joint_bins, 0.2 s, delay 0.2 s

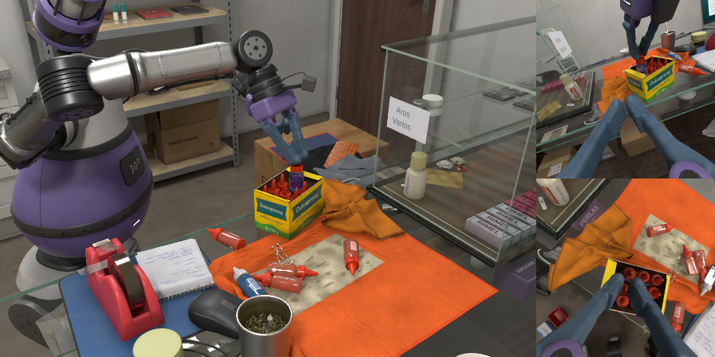R joints 128 27 -119 70 -82 78 61, 660 -266 132, 46 -21 -86, -40 -92 1, 8. L joints 93 22 -84 93 -129 26 43, 600 -98 114, 57 -80 -21, -81 -58 0, 2. Torso joints 114. Camera 806 -1128 564, -20 85 -48, 97 22 -1

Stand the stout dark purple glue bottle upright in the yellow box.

125 130 126 134 124 123 133 13 128 128 128 128 128 128 128 15 128
